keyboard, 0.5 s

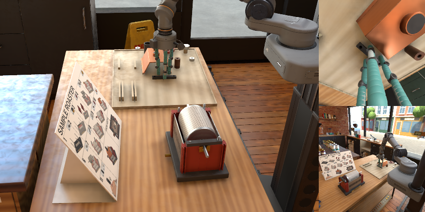R 38 843 1588, 1 100 0, -9 0 100, 42. Base. Camera 877, 1 54 84, 100 -2 0

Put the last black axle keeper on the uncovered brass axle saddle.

> f7 x25
